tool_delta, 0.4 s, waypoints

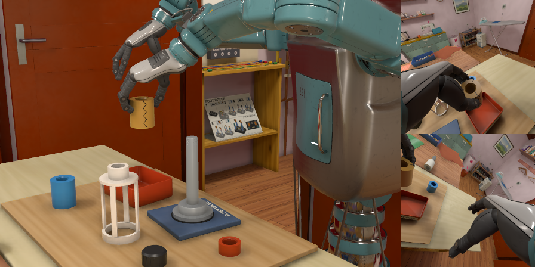R -149 186 1309, 0 100 0, -98 0 -22, 96, tips 15 -12 123, 21 106 124, 4 106 125. L -125 215 1091, -22 87 44, 90 0 44, 44, tips 15 -18 124, 22 -77 126, 4 -77 125. Base. Camera 447, 0 25 97, 100 1 0

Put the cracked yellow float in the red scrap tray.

R500500500 L477493595512501478485t502475494i499516497m500508498 B500500500
